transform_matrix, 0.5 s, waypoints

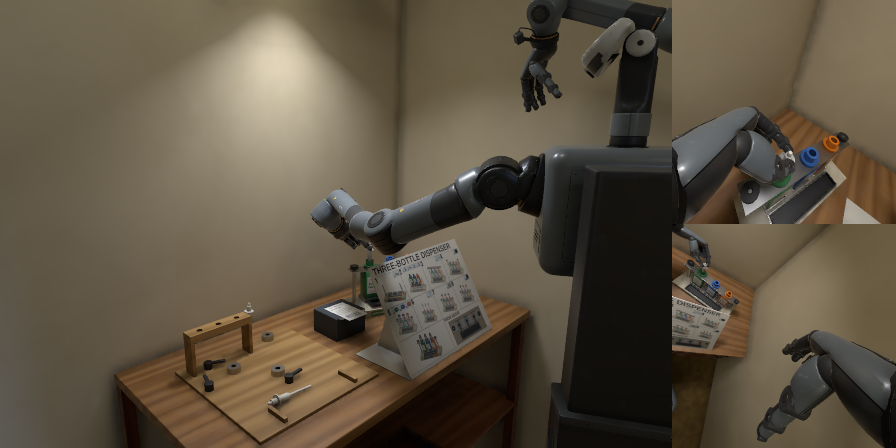R 387 117 690, -7 -39 -92, 89 39 -23, 96, tips 17 -13 122, 29 106 123, 6 107 125, -18 107 121. L 520 612 221, 20 -71 -68, -92 -38 13, 0, tips 17 -35 123, 24 -57 125, 6 -45 63, -14 -43 57. Base. Camera -967 267 653, 93 29 -23, 29 -96 -1
right matrix: -0.449 0.891 -0.066 0.387 0.833 0.390 -0.393 0.117 -0.324 -0.231 -0.917 0.690; gripper: 0.096; thumb: 0.017 -0.013 0.122; index: 0.029 0.106 0.123; middle: 0.006 0.107 0.125; ring: -0.018 0.107 0.121
left matrix: 0.346 -0.918 0.196 0.520 -0.599 -0.377 -0.707 0.612 0.722 0.127 -0.680 0.221; gripper: 0.000; thumb: 0.017 -0.035 0.123; index: 0.024 -0.057 0.125; middle: 0.006 -0.045 0.063; ring: -0.014 -0.043 0.057
base: 0.000 0.000 0.000

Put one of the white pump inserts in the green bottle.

right matrix: -0.449 0.891 -0.066 0.387 0.833 0.390 -0.393 0.117 -0.324 -0.231 -0.917 0.691; index: 0.029 0.106 0.124
left matrix: 0.349 -0.917 0.195 0.519 -0.599 -0.378 -0.706 0.612 0.721 0.130 -0.681 0.191; thumb: 0.019 -0.044 0.121; index: 0.023 -0.048 0.121; middle: 0.006 -0.045 0.064; ring: -0.013 -0.043 0.057
